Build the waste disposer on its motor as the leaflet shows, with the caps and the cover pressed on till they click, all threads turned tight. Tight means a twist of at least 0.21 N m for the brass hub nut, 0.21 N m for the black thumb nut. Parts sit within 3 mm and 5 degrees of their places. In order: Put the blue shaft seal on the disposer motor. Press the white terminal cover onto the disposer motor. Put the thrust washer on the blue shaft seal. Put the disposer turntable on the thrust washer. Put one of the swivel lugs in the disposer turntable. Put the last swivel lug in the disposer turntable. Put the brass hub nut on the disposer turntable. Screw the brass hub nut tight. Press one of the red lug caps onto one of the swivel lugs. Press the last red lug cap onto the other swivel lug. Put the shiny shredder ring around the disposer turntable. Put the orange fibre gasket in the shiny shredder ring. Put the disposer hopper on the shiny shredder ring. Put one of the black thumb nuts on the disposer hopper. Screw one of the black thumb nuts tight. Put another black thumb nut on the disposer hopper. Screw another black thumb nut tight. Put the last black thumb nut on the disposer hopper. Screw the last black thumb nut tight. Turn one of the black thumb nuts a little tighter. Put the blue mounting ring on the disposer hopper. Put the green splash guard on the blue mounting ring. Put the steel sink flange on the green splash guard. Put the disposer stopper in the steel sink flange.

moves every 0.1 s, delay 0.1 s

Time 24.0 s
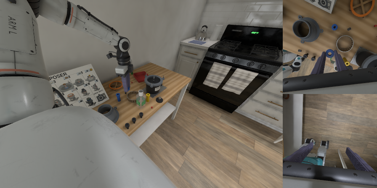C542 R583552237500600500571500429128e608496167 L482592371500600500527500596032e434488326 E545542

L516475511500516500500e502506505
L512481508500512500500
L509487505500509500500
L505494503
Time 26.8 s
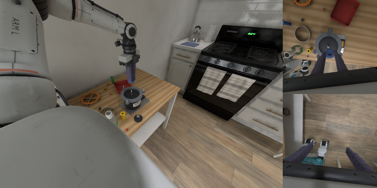C542 R582552236499600500571500429128e608496167 L489582375499600500550500587032e435489327 E545542

hold
hold
hold
hold
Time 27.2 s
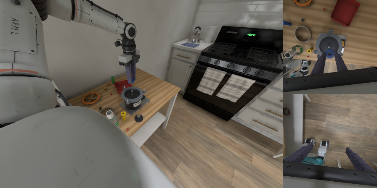C542 R583552236500600500571500429128e608496167 L489582376500600501550499587032e436490328 E545542

hold
L499506500
L498513500
L497521499
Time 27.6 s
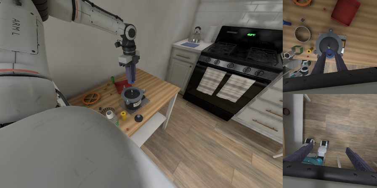C542 R583552237500600500571500429128e608496167 L489584376500600500550500587032e436490328 E545542

L497525499
L498524500
L500520500
L500514500
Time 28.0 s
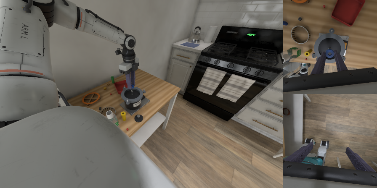C542 R583552237500600500571500429128e609496167 L488594375500600500550500587032e436493331 E545542

L500507500
L500503500
hold
hold
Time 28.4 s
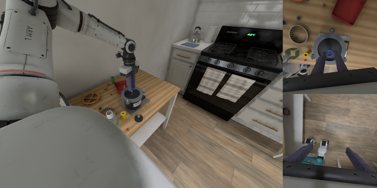C542 R583552237500600500571500429128e609496167 L488597375500600501550500587032e437495332 E545542

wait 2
L500500500
L500502500
L500504500
L500507500
L500509500
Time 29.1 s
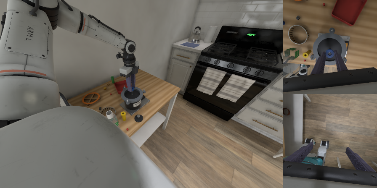C542 R583552237500600500571500429128e608496167 L488598375500600501550499587032e437495332 E545542

L500509500
L500508500
L500506500
L500505500
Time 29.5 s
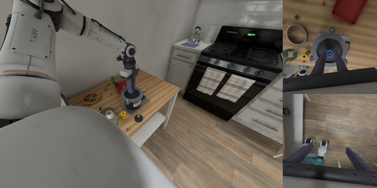C542 R583552237500600500571500429128e608496167 L488602375500600501550500587032e438496334 E545542

L500504500
L500503500
hold
hold
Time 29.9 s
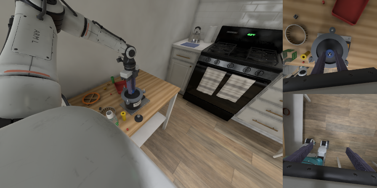C542 R583552237500600500571500429128e608496167 L488604375500600501550500587032e438497334 E545542

hold
L500502500
L500505500
L500509500
L500512500
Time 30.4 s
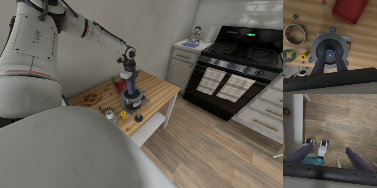C542 R583552237500600500571500429128e608496167 L488605375500600501550500587032e439498334 E545542

L500512500
L500510500
L500507500
L499507500
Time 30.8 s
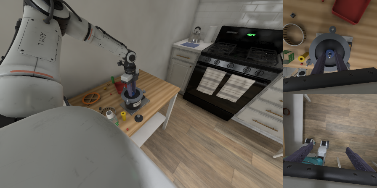C542 R583552237500600500571500429128e609496167 L488609376500600501550499587032e440500336 E545542

hold
hold
hold
L499503500499500500510
hold
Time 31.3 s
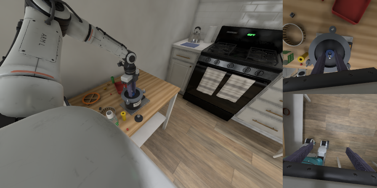C542 R583552237500600500571500429128e609496167 L488610376500600501550499587032e440500336 E545542

hold
hold
L500500500
hold
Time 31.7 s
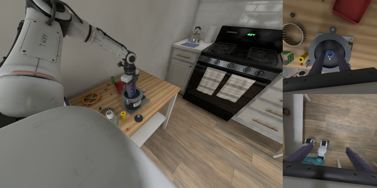C542 R583552237500600500571500429128e608496167 L488611375500600500550500587042e440501336 E545542

L500497500
L500493500
L500483500
L500470499e496485491
L499460499e494481487
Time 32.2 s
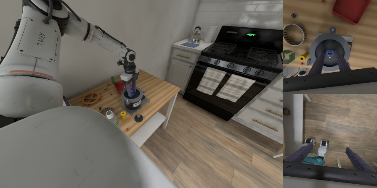C542 R583552237500600500571500429128e608496167 L488607375500600500550500587042e439499335 E545542

L497456499e490484486
L488465497500500501500e483489486
L474482493500502501500
L462499489500503500500
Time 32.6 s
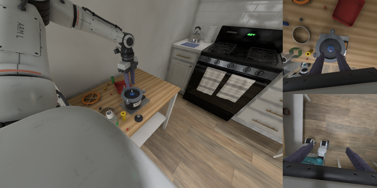C542 R583552237500600500571500429128e608496167 L485590375500600501550500587042e434492329 E545542

L455509487500503500500
L452514486500504501500e465506480
L452515485499504501500e470502478
L451514484499503501500e475498476
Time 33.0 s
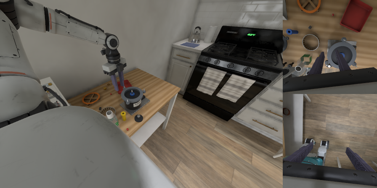C542 R583551237500600500571500429128e609496167 L467592369500600501555499584042e417494321 E545542

L451514485500503501500e480495475
L450514486500504501500e484494476
L450513486500504501500
L451513485500503501500
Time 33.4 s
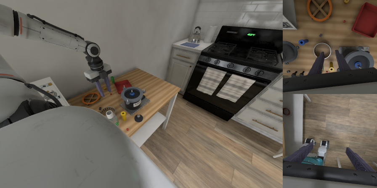C542 R583552237500600500571500429128e608496167 L445598363501600500559499581042e407493310 E545542

L452513485499503501500
L459512488499503501500
L470508491500502501500
L482505494500501501500
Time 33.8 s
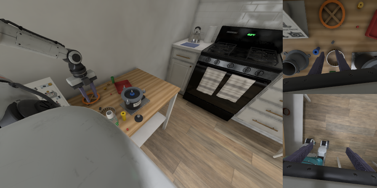C542 R583552237500600500571500429128e609496167 L425604357501600500563500577042e401492301 E545542

hold
hold
hold
hold
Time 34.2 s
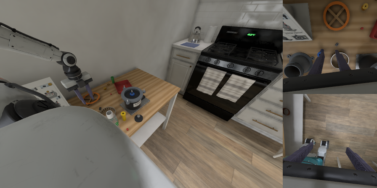C542 R583552237500600500571500429128e608496167 L420605355500600500564500577042e400492299 E545542

B498500500
B493500500
L499500500 B485500500
B477500500
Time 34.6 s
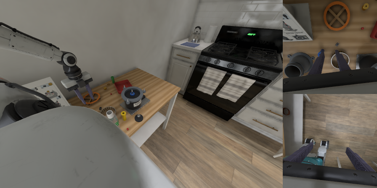C542 R583552236500600500571500429128e608496167 L420605355500600500564500577042e400492299 E545542

B470500500
B463500500
B456500499
B451500499
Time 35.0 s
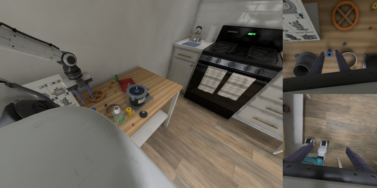C542 R583552236500600500571500429128e608496167 L420605355500600500564500577042e400492299 E545542

B446500500
B441500500
B437500499
B435500499
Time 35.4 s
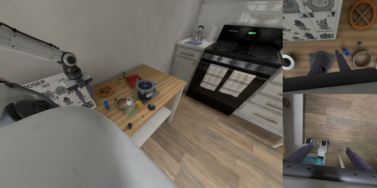C542 R583552236500600500571500429128e608496167 L420605355500600500564500577042e400492299 E545542

B433500500
B431500500
B430500499
B430500499
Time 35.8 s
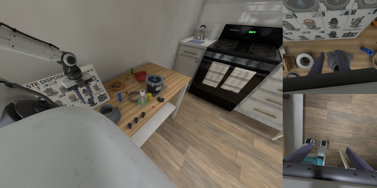C542 R583552236500600500571500429128e608496167 L420605355500600500564500577042e400492299 E545542

B432500499
B434500500
B437500500
B441500499
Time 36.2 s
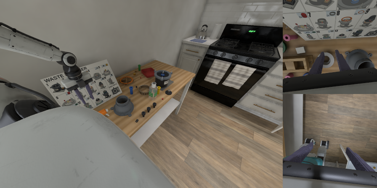C542 R583552237500600500571500429128e609496167 L420605355500600500564500577042e400492299 E545542

B445500499
B450500500
B456500500
B462500500
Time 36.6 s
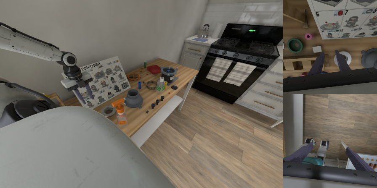C542 R583552237500600500571500429128e609496167 L420605355500600500564500577042e400492299 E545542

B469500500
B476500499
B483500499
B491500500
